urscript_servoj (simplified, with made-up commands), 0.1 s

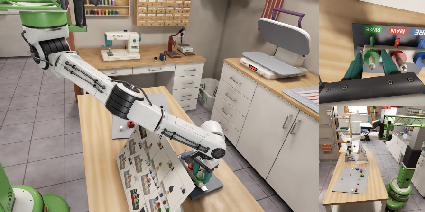R joints 58 82 -119 43 -73 65 141, 851 -348 61, 0 0 -100, -39 92 0, 46. Torso joints 564. Base. Camera 466 -865 769, 28 80 -53, 96 -29 7
servoj([1.0052, 1.4352, -2.0779, 0.7513, -1.2798, 1.1306, 2.4573])
rq_move(130)
set_torso([0.564])
set_base([0.000, 0.000, 0.0000])

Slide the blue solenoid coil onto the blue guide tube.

servoj([1.0264, 1.4847, -2.0698, 0.8137, -1.2769, 1.1538, 2.4752])
